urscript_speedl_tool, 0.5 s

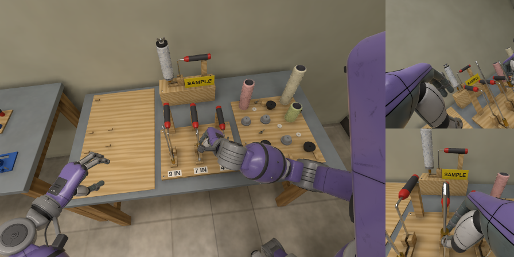R -9 683 371, -49 86 10, 19 0 98, 3, tips 15 33 124, 16 57 126, 7 44 67, -10 42 59. L -299 549 215, 31 81 50, -20 57 -79, 51, tips 15 -14 124, 24 -80 125, 6 -79 125, -10 -40 66. Base. Camera 861, -5 84 55, 100 6 0

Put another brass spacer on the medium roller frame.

speedl(in_tool([-0.078, -0.005, 0.131, -0.33, -0.06, 0.58]), a=5) # right
rq_move(255) # right
set_thumb([0.000, 0.000, 0.000]) # right
set_index([0.000, 0.005, 0.002]) # right
set_middle([-0.002, 0.000, 0.001]) # right
set_ring([0.000, 0.000, 0.000]) # right
speedl(in_tool([0.000, 0.000, 0.000, 0.00, 0.00, 0.00]), a=5) # left
rq_move(120) # left
set_thumb([0.000, 0.000, 0.000]) # left
set_index([0.000, 0.000, 0.000]) # left
set_middle([0.000, 0.000, 0.000]) # left
set_ring([0.000, 0.000, 0.000]) # left
set_base([0.000, 0.000, 0.000])
